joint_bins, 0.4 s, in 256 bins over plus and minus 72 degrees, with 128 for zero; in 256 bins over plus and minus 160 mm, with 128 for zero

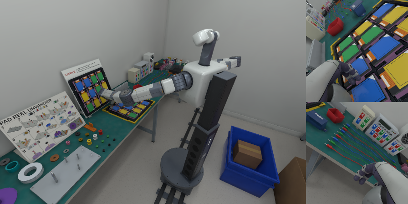R joints 44 93 -62 122 73 -38 15, 444 -380 171, 0 0 -100, 94 34 0, 64, tips 15 7 125, 24 86 126, 7 86 125, -10 40 66, -21 39 60. L joints 55 47 -62 45 112 -66 -88, 607 414 27, 2 0 -100, -39 92 -1, 59, tips 15 -6 125, 24 -80 126, 6 -80 125, -10 -42 56, -22 -42 51. Torso joints 750. Base. Camera -465 890 854, 62 -55 -55, -63 -77 6

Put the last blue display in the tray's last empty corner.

128 128 128 128 128 128 128 170 128 128 128 128 128 128 128 128 128 128 128 128 128 128 128 127 140 129 148 127 132 143 174 128 125 128 128 125 128 128 125 128 128 128 135 128 129 132 128 128 128 128
